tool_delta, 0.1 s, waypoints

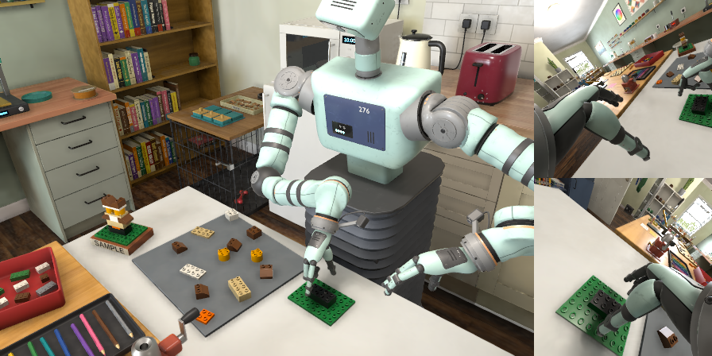R 93 677 740, 12 98 -16, -70 -3 -71, 58, tips 13 -8 104, 14 88 104, 5 38 71. L 232 538 568, -35 91 20, 92 30 26, 81, tips 13 10 103, 18 -89 104, 3 -90 105. Base. Camera 739, -2 48 88, 100 5 0

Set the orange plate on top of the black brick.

R500500500501499500502t500498500i500501500m500499492 L499500501499500500500t500500500i500500500m500500500 B501501500
